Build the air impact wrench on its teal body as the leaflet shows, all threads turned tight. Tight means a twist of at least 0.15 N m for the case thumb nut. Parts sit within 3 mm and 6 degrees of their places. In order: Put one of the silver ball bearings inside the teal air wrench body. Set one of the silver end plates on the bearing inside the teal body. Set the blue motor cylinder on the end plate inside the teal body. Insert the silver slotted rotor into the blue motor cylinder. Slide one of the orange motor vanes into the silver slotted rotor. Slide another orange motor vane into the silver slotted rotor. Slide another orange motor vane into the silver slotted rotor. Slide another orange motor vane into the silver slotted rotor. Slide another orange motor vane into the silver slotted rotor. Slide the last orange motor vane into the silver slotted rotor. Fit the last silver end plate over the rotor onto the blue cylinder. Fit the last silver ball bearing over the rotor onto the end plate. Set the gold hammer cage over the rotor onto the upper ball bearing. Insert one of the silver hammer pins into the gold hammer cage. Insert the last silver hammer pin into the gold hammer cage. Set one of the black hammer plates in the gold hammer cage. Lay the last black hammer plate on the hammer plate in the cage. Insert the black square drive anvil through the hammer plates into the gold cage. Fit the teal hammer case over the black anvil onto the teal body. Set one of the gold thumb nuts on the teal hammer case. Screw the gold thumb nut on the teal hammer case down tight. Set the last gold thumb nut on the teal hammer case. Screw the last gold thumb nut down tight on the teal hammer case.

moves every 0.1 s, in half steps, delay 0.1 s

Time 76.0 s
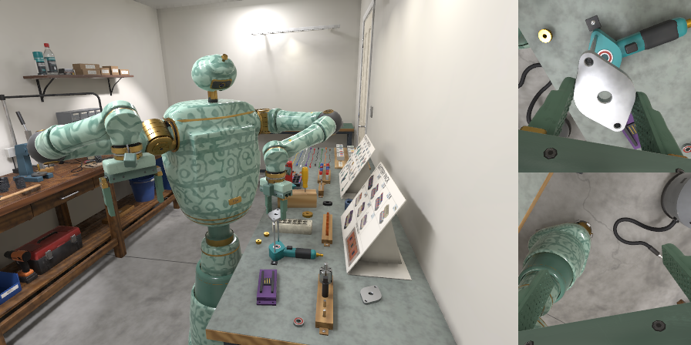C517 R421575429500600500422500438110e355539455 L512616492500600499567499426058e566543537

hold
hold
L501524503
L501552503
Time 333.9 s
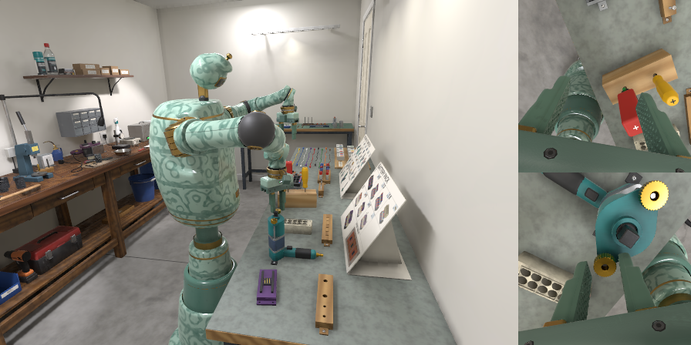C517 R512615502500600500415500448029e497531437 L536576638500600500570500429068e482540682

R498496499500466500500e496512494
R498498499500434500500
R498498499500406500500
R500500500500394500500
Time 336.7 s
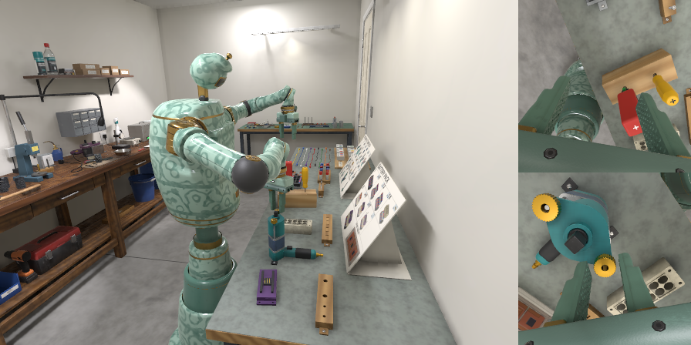C517 R512614502500600500419500559029e492558432 L536576638500600500570500429068e482540682

R500504500500450500500
R500502500500476500500
hold
hold
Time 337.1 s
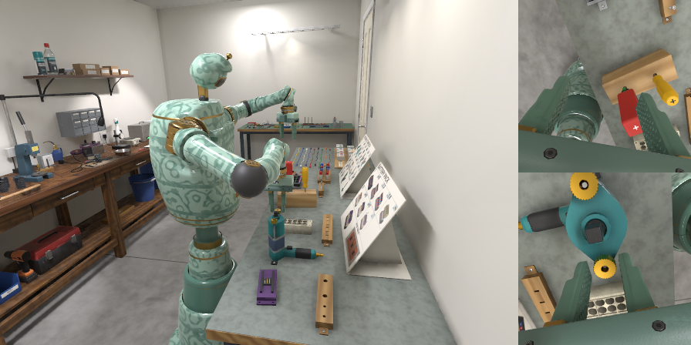C517 R513615502500600500402500521029e491561432 L536576638500600500570500429068e482540682

R498500499500500500471
hold
hold
hold
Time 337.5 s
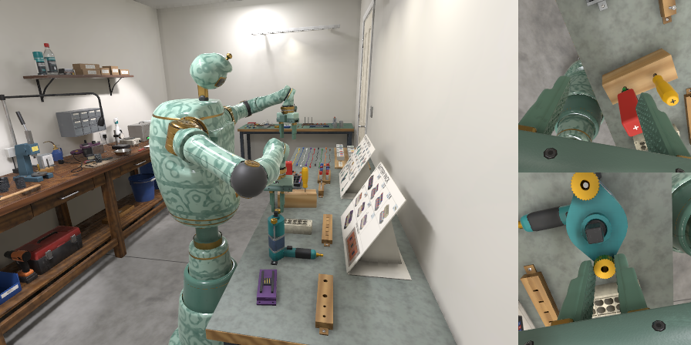C517 R512615502500600500402500521021e491561432 L536576638500600500570500429068e482540682

R500500500500508500500
R500500500500544500500
R500500500500584500500
R500500500501604498500
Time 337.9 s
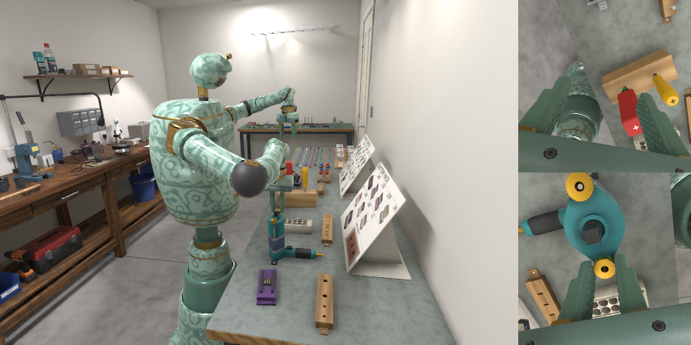C517 R512615502500600500406500534021e491560432 L536576638500600500570500429068e482540682

R500498500501606498500
R500498500500606500500
R500498500500606500500
R500498500500608500500
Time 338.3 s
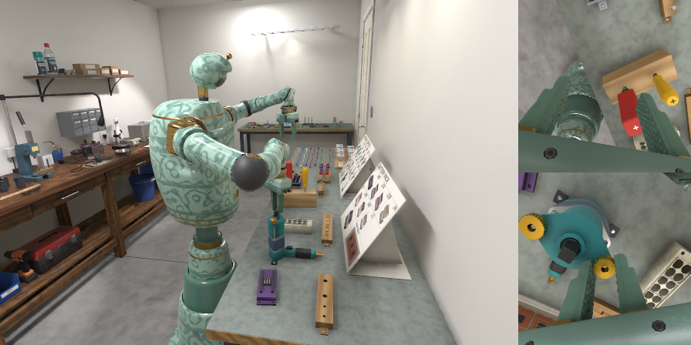C517 R512615502500600500456499590021e492556432 L536576638500600500570500429068e482540682

R500498500499608497500
R500498500499606497500
R500498500500608500500
R501498498500606500500
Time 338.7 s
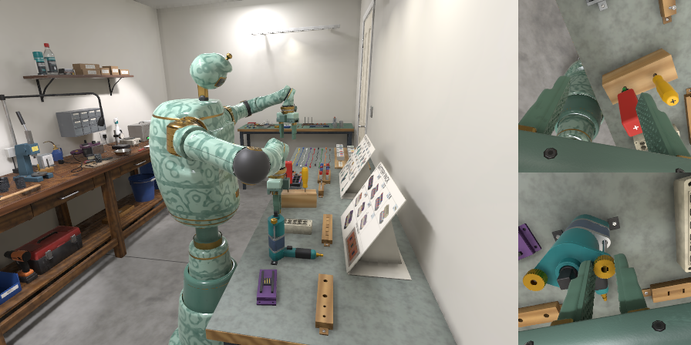C517 R512615502500600500533500594021e493551432 L536576638500600500570500429068e482540682

R501498498500606500500
R501498498500606500500
R501498498500606500500
R501498498501606498500
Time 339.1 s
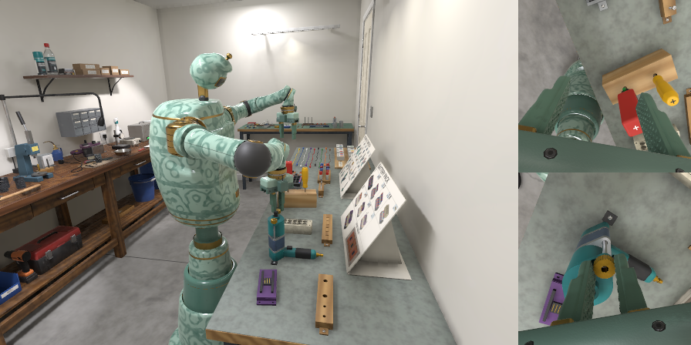C517 R512615503500600500590500543021e494547432 L536576638500600500570500429068e482540682

R501498498498606499500
R498498499498606499500
R498498499500608500500
R498498499500606500500e502488501
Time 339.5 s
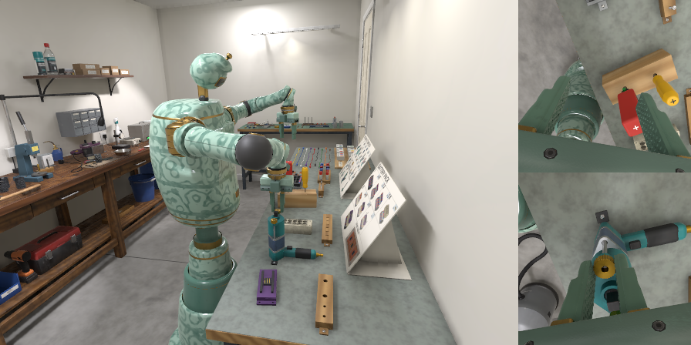C517 R513615503500600500594500467021e495543433 L536576638500600500570500429068e482540682

R498498499500606500500
R498498499500606500500
R498498499500608500500
R498496499500606500500
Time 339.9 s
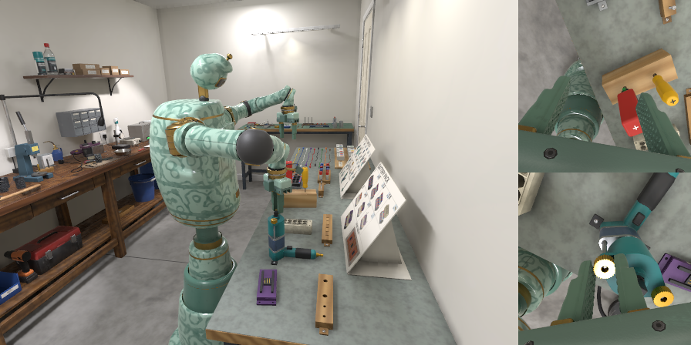C517 R513615502500600500543500410021e496540434 L536576638500600500570500429068e482540682

R497496501500606500500
R497496501500606500500
R497496501500608500500
R499496502500606500500
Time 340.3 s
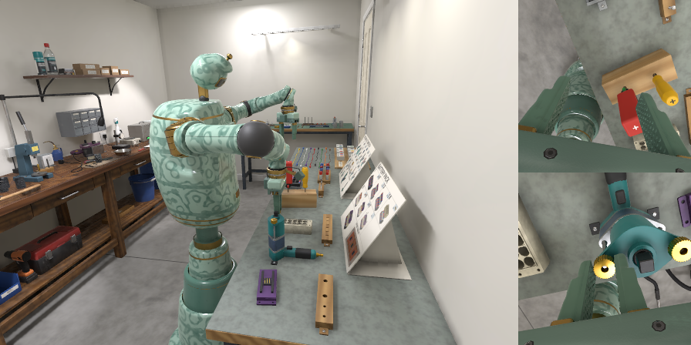C517 R513615502500600500466500406021e496536435 L536576638500600500570500429068e482540682

R499496502501598498500
R499496502501562498500
R499496502500522500500
hold
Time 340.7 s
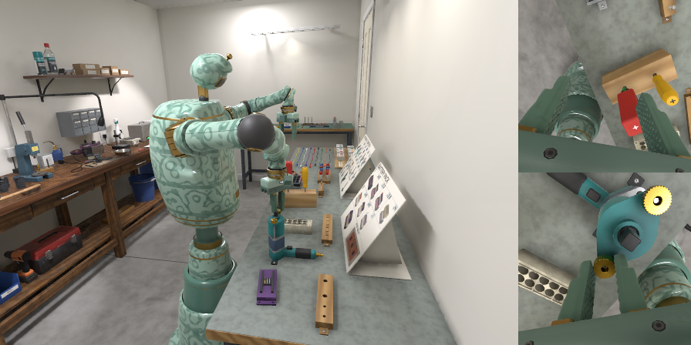C517 R513615502500600500416500446021e497532436 L536576638500600500570500429068e482540682

hold
R499496502500500500510
R499496502500500500508
hold
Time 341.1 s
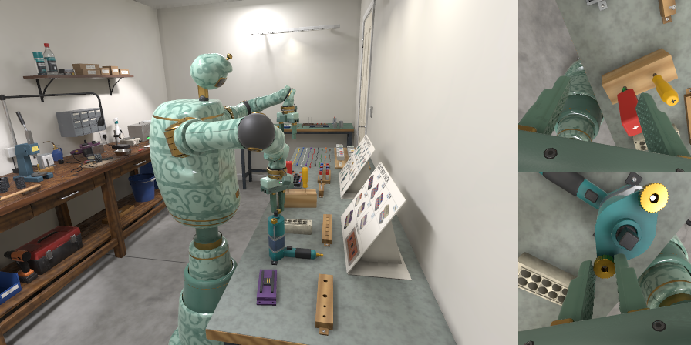C517 R513615502500600500414500448030e497532436 L536576638500600500570500429068e482540682

hold
R498500499500496500500
R498498499500484500500
R500496500500466500500
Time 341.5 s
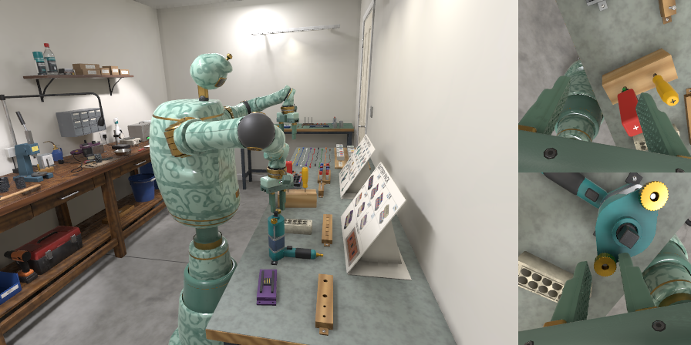C517 R512615502500600500415500447029e497532437 L536576638500600500570500429068e482540682

R500496500500434500500e496520491
R500498500500406500500
R498500499500394500500
R498500499500392500500
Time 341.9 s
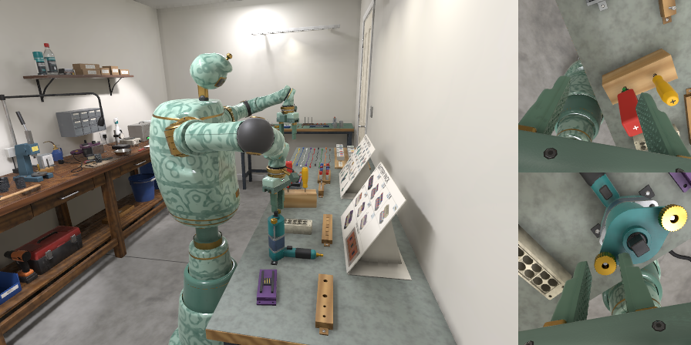C517 R513614502500600500447500415029e496535435 L536576638500600500570500429068e482540682

R498500499500392500500
R500500500500390500500
R500500500500390500500
R500500500498390499500
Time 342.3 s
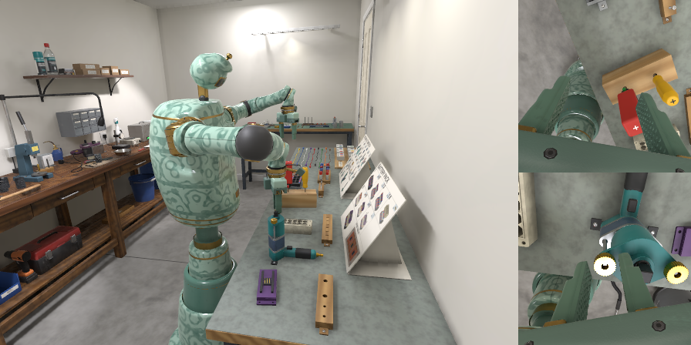C517 R512614502500600501524501403029e495539434 L536576638500600500570500429068e482540682

R498500499498392499500
R500498500500392500500
R498500499499390502500
R500500500500392500500
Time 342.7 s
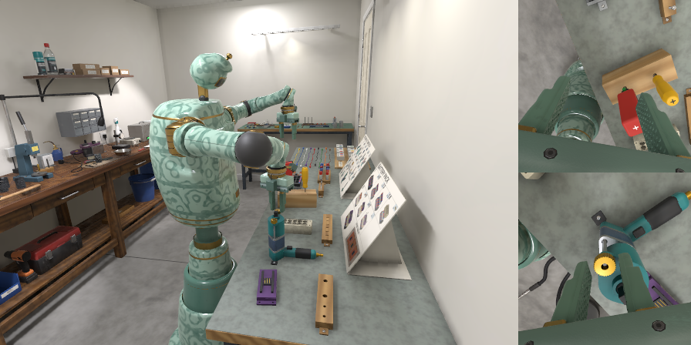C517 R512614502500600501587500450029e495542433 L536576638500600500570500429068e482540682

R500500500500392500500
R500500500498390499500
R498500499498390499500
R498500499500390500500e495526497
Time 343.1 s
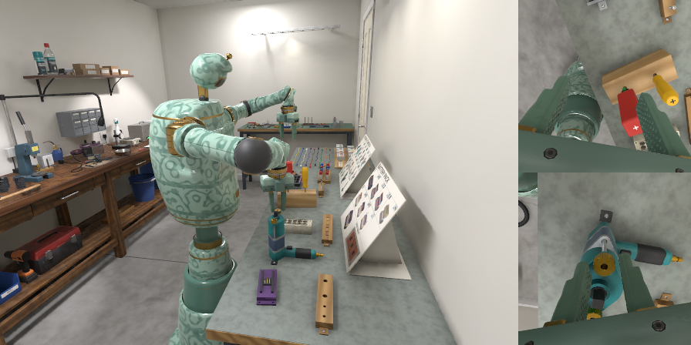C517 R513614502500600500596500528029e494546433 L536576638500600500570500429068e482540682

R500498500499394502500
R500500500500392500500
R500500500500390500500
R498500499500392500500
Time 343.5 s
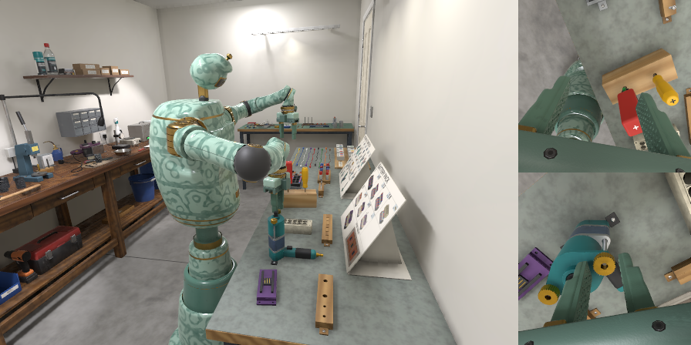C517 R513614502500600500546500589029e493551432 L536576638500600500570500429068e482540682

R498498499500392500500
R498500499500392500500
R500500500499390502500
R500500500499390502500
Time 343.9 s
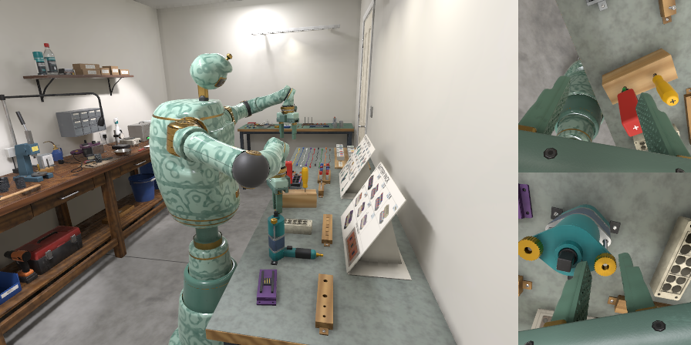C517 R512614502500600500468500595029e492555432 L536576638500600500570500429068e482540682

R500500500500390500500
R500500500500396500500e493526501
R500500500500420500500
R497504501500450500500
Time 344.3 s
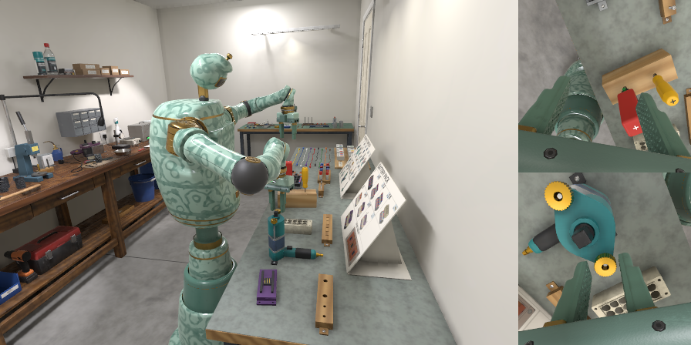C517 R513614502500600500410500543029e491559432 L536576638500600500570500429068e482540682

R498504499500476500500
R500500500
hold
R500498500500500500471
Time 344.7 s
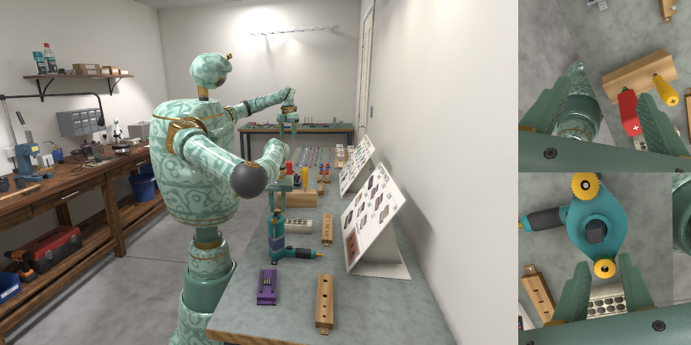C517 R513615502500600500402500521029e491561432 L536576638500600500570500429068e482540682

hold
hold
hold
R500500500500508500500
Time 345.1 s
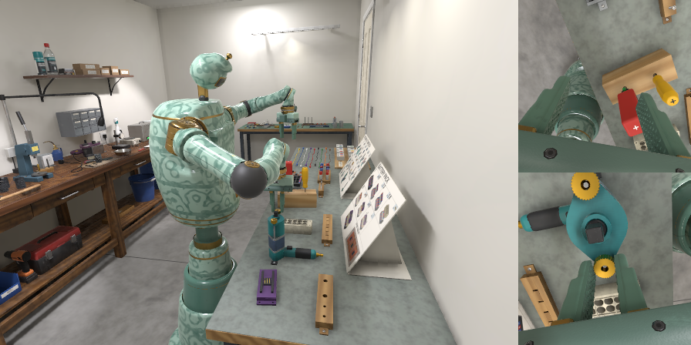C517 R512615502500600500402500521021e491561432 L536576638500600500570500429068e482540682

R500500500500544500500
R500500500500584500500
R500500500501602498500
R500500500501608498500
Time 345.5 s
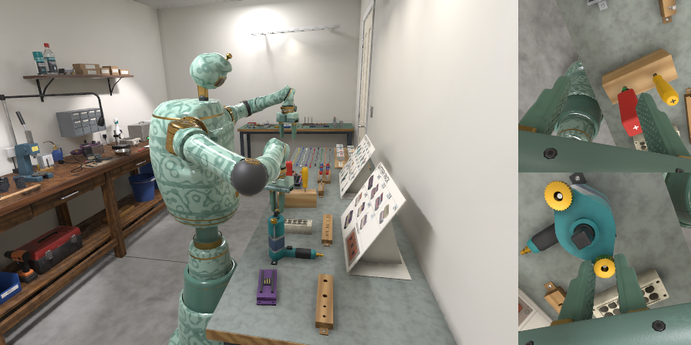C517 R512615502500600500419500558021e491559432 L536576638500600500570500429068e482540682

R500498500500608500500
R500498500500606500500
R500498500498606499500
R500498500499606497500
